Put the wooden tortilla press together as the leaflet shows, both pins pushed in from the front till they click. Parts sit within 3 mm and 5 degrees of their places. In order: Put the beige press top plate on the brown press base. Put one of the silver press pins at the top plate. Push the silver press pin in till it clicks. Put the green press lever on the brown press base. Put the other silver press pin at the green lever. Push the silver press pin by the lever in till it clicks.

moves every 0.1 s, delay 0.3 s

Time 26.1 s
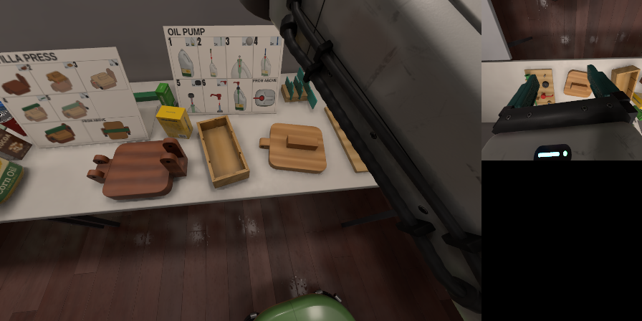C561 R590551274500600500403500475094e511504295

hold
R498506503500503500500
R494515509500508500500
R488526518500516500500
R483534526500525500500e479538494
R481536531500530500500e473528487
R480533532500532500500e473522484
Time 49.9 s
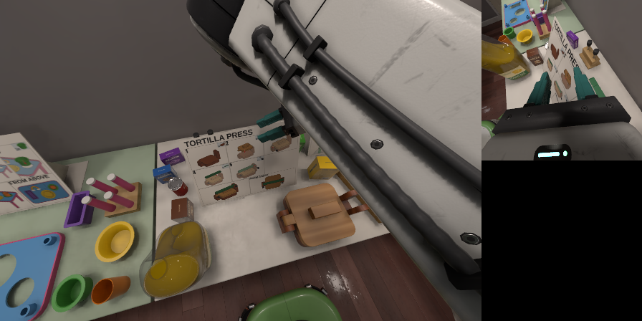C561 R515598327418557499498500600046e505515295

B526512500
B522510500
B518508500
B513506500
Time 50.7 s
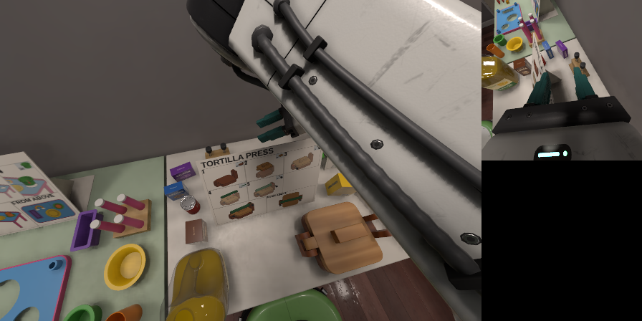C561 R516598327418557499498500600046e506515295

hold
R492498507
R483498516
R474507526
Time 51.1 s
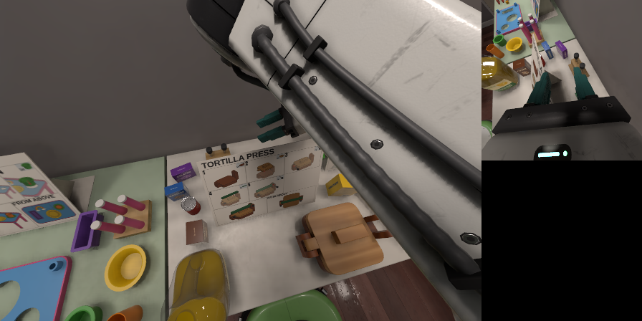C561 R516598327418557499498500600046e506515295

R470520531
R469534530
R473545525e505534507
R478552519500500500500e508537507
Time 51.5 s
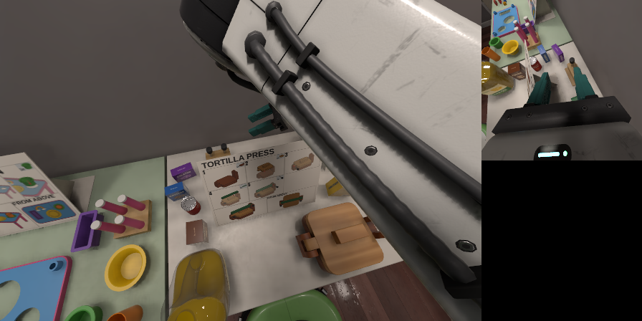C561 R506601337418557498498500600046e504518294

R482555514e509541505
R484556508
R488553505e505546497
R492541502e503538495
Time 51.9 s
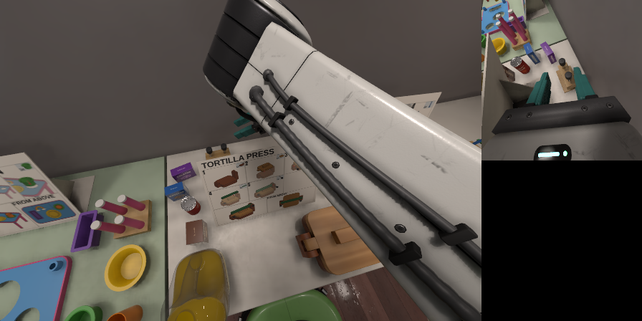C561 R495622345418557497497501600046e507534297

R495528500
R498514500501500500500
hold
hold
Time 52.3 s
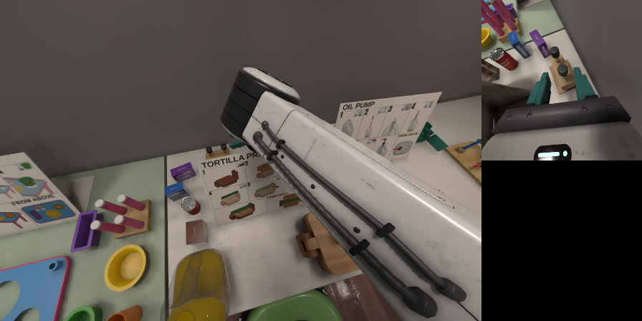C561 R491639347418557498498501600046e509549296

hold
hold
hold
hold
hold
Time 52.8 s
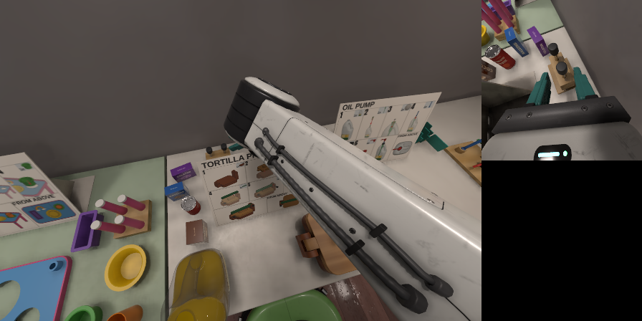C561 R491641347418557498497500600046e510550296

hold
R494504500
R488508500
R484510500
R484510499
R485511499e494512492
R488509499e494512492
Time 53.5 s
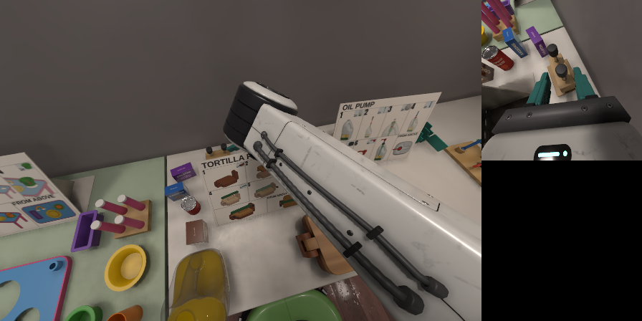C561 R487643347418557498497500600046e509552295

R493505499
hold
hold
R500499500500500500460
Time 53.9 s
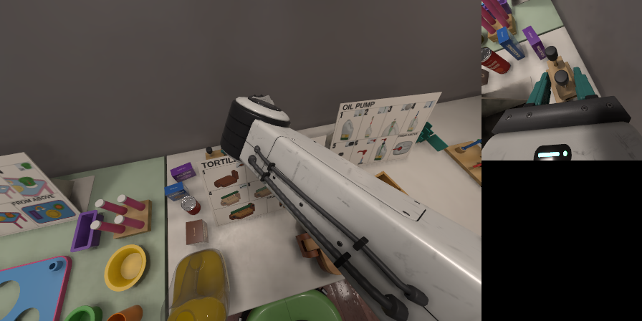C561 R482647346418557498497500600046e507556292

R500499500500500500460
R500499500500500500460
hold
R500500500500500500463
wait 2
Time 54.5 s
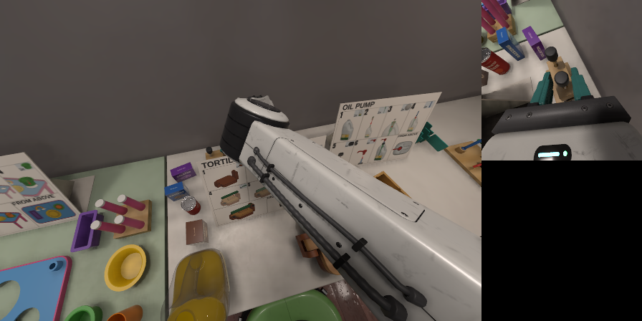C561 R482647347418557498497500600028e507556292

hold
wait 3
Re496505495
Re494509492
R500497500
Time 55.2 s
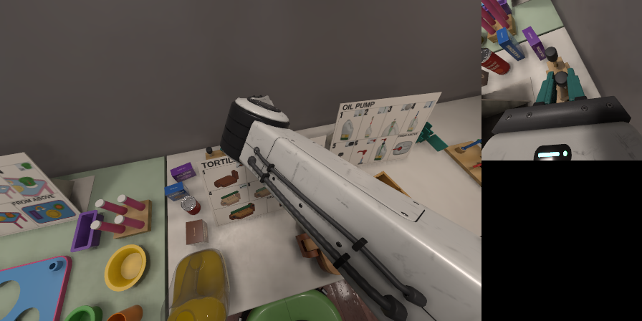C561 R482647347418557498497500600025e507556292

R500485500e490494495
R500471500501500499500
R501460499502499497500
R504455497505496494500
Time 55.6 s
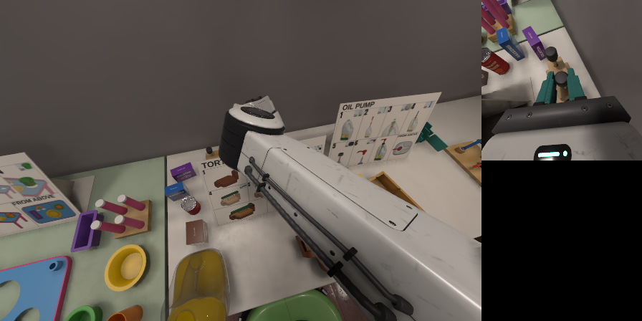C561 R482646347418557498497500600025e504557290

R510452492511490487500
R516452486516484481500
R521457481518481478500e464477466
R523463479517479477500e470486467
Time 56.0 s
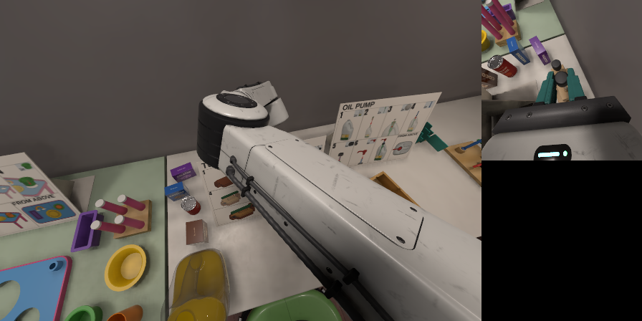C561 R483629346422563498494494600025e493545284

R525467478515477476500e474495466
R526468478513476476500
R528467477510475476500
R529466475508475476500
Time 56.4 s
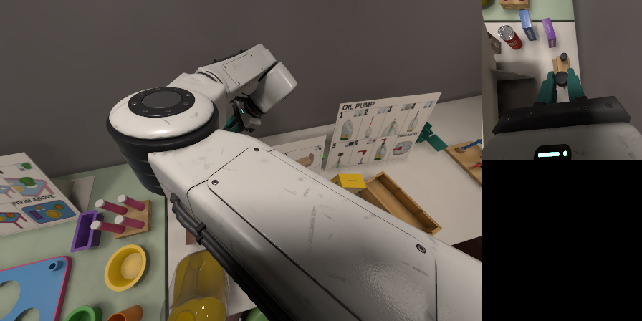C561 R492612338446584499462477590025e480538270

R530462474506475477500e486503472
R529461475504477479500e488496476
R523466480502485486500e493497485
R515475486500493493500e498503494
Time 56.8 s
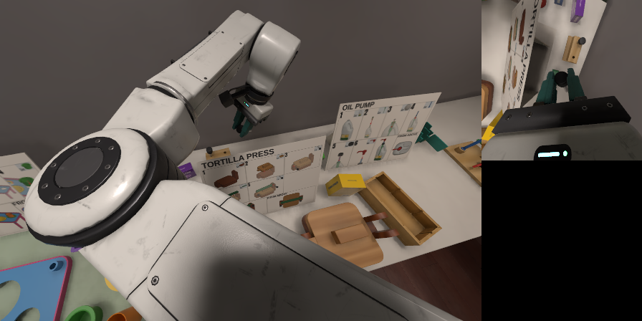C561 R504598328478598499427484566025e472541257

R508487493
R502496498500499499500
hold
hold
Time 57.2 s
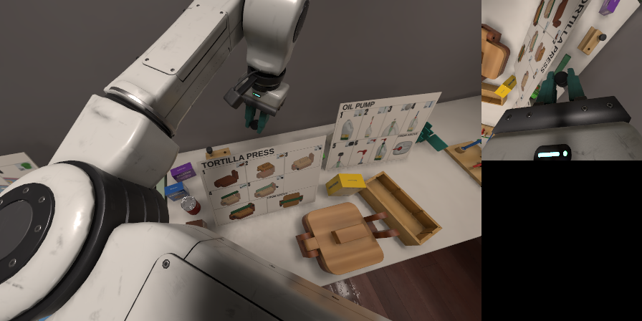C561 R512585321495600499414496551025e471540253

hold
Re502510501
Re504515503
R501500500
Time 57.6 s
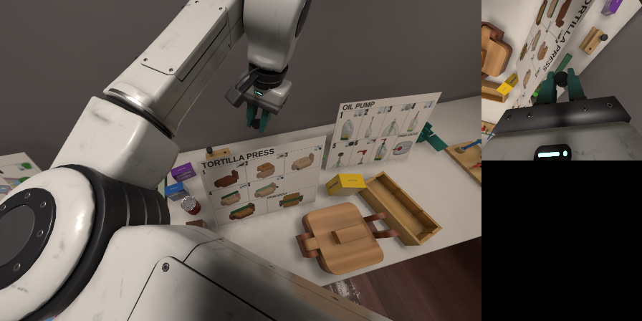C561 R512584320496600500414496551025e470540253

hold
hold
hold
B496498500
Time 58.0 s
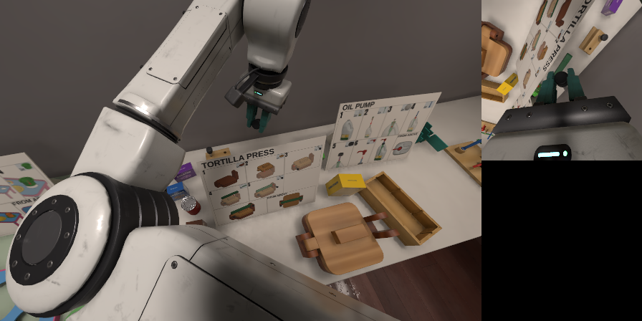C561 R512585321496600500414496551025e471544253

B488495500
B477491500
B467486500
B459482500
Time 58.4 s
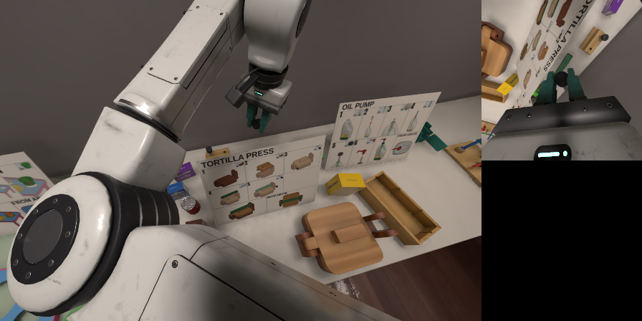C561 R512585321496600500414497551025e471544254

B452480500
B446478500
B442476500
B440475500
